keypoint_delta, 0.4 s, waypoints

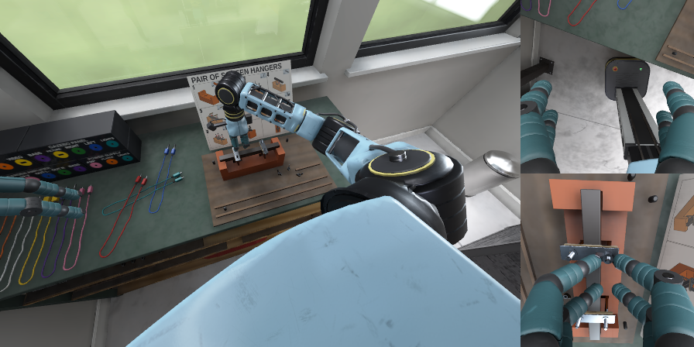R -78 497 432, 0 100 0, -34 0 94, 12, tips 18 -14 131, 19 14 131, -19 13 131, -19 -13 131. L -342 251 61, 0 100 0, 81 0 59, 112, tips 19 66 131, 19 -66 131, -19 -66 131, -19 66 131. Base. Head -36 58. Camera 630, 0 85 52, 100 0 0

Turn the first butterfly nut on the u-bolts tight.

R501501495490499509509499489t500502500i500497500m500500501r500499500 L500500500
